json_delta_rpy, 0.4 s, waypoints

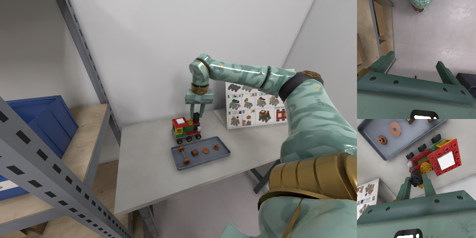R 492 -429 120, 6 -6 -100, 66 75 -1, 30. L 225 463 152, 0 -1 -100, -86 50 0, 110. Base. Head -42 36. Camera 205 -59 429, 60 -54 -59, -67 -74 0

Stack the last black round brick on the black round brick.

{"right": {"position": {"x": 1.7, "y": -2.4, "z": -6.9}, "grip": 0.00}, "left": {"position": {"x": -0.2, "y": -0.1, "z": 0.1}}, "head": {"pan": 0.0, "tilt": -0.1}}
